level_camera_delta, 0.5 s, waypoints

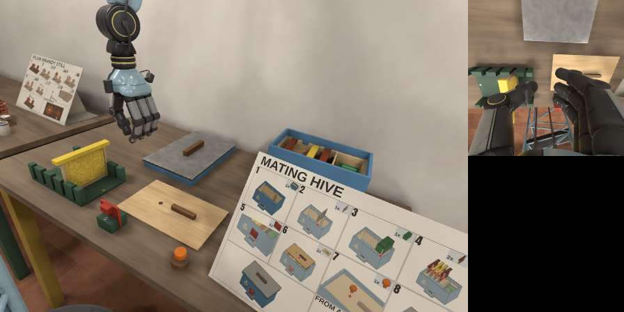R -259 323 675, 7 100 -3, 88 -7 -46, 30, tips 0 -28 176, 30 26 178, 0 26 178, -30 26 178. Base. Camera 514, 6 49 87, 99 -11 0

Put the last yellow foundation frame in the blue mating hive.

R369512483502499506501t500500500i500500500m500500500r500500500 B500500500
